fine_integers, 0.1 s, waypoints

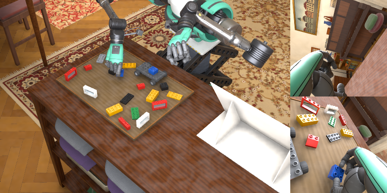R 539 90 863, 1 0 -100, 65 76 0, 15, tips 17 25 107, 17 67 108, 6 44 68, -9 40 60, -21 40 54. L 464 428 1099, 16 65 -74, -92 -16 -35, 24, tips 16 -20 106, 17 -74 107, 6 -44 75, -10 -40 66, -21 -39 60. Base. Camera 1163 1217 1969, -40 -59 -70, -82 57 -1
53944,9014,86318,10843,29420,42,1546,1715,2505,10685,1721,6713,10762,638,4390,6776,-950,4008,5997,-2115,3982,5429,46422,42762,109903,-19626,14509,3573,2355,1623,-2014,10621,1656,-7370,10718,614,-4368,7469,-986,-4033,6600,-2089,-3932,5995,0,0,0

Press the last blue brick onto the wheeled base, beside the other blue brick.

48442,11606,89318,15442,27191,102,70,1694,3105,10428,1822,6014,10558,639,4495,6305,-1044,4183,5609,-2140,4167,5075,46447,42785,109815,-19643,14634,3518,2277,1608,-2006,10623,1659,-7376,10714,616,-4370,7480,-989,-4036,6569,-2060,-3936,6008,-3,27,6
